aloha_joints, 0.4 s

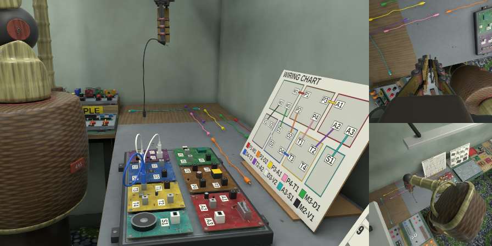R joints -57 -5 31 89 -1 64 45, 316 435 1176, 2 1 -100, 21 -98 -1, 10. Torso joints 256. Base. Camera 711 -701 1160, -25 93 -26, 96 26 1
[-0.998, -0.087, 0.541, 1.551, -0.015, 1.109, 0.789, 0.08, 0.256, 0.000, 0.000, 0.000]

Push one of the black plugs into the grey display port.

[-0.898, -0.173, 0.577, 1.662, -0.003, 1.055, 0.656, 0.06, 0.256, 0.000, 0.000, 0.000]
